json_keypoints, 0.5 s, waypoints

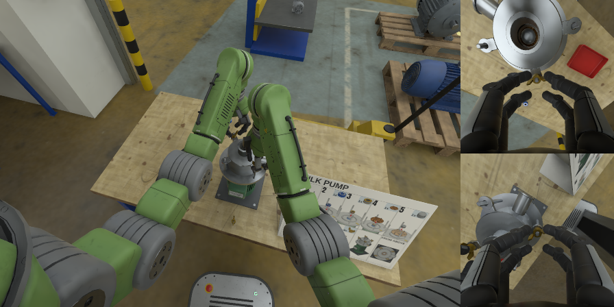R 478 -44 1052, 0 0 -100, -94 -35 0, 18, tips 19 -17 147, 18 17 147, -18 16 147, -18 -17 147. L 606 44 1051, 0 0 -100, -36 93 0, 18, tips 18 17 147, 18 -17 147, -18 -17 146, -18 17 147. Base. Head 6 56. Camera 105 7 1641, 56 5 -83, 10 -100 0
{"right": {"points": [477.9, -43.9, 1172.4, 495.5, -37.2, 1052.4, 460.1, -50.6, 1052.4], "thumb": [18.5, -16.7, 146.6], "index": [18.4, 17.1, 146.8], "middle": [-18.4, 16.4, 146.6], "ring": [-18.4, -17.1, 146.6]}, "left": {"points": [606.1, 43.3, 1171.4, 598.6, 61.3, 1051.5, 612.4, 25.7, 1051.4], "thumb": [18.4, 17.3, 146.9], "index": [18.4, -16.8, 146.8], "middle": [-18.4, -16.6, 146.5], "ring": [-18.4, 16.5, 146.6]}, "base": [0.0, 0.0, 0.000], "head": [0.097, 0.975]}

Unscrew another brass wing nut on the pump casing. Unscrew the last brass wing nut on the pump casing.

{"right": {"points": [477.6, -43.6, 1172.0, 490.0, -57.5, 1052.0, 465.2, -29.3, 1052.0], "thumb": [18.5, -16.1, 146.5], "index": [18.4, 17.3, 147.0], "middle": [-18.4, 16.2, 146.4], "ring": [-18.4, -16.8, 147.0]}, "left": {"points": [606.1, 42.9, 1171.3, 619.0, 56.9, 1051.3, 592.3, 29.7, 1051.3], "thumb": [18.4, 17.7, 147.1], "index": [18.4, -16.4, 146.4], "middle": [-18.4, -17.4, 146.4], "ring": [-18.4, 16.6, 146.5]}, "base": [0.0, 0.2, 0.000]}
